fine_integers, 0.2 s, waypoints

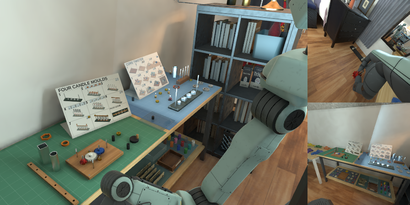R 111 546 99, 1 0 -100, -70 72 0, 4, tips 22 39 128, 24 70 131, 8 54 76, -13 51 68. Base. Camera -199 636 821, 73 -50 -47, -55 -84 3
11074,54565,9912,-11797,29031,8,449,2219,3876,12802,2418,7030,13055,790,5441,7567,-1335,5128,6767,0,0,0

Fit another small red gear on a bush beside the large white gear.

11142,54665,9898,-11668,29111,49,0,2261,4466,12583,2535,6410,12752,792,5400,7589,-1328,5000,6913,623,-1,-61
